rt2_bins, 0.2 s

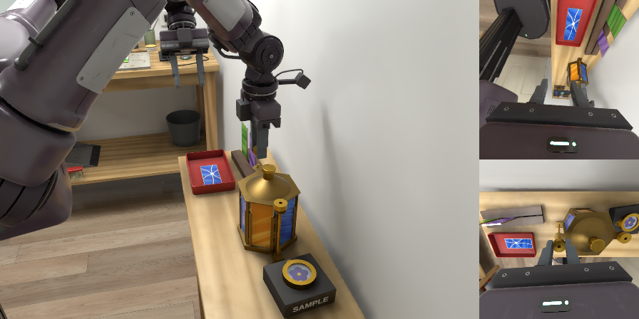R 511 -23 1034, 0 0 -100, -17 -99 0, 23. L 445 197 1123, -15 -59 -80, 97 -24 0, 45. Base. Camera 148 -655 1449, 38 76 -52, 89 -45 -1

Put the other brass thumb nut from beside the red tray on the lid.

0 127 128 119 128 128 128 255 128 128 128 128 128 128 151 128 128 128
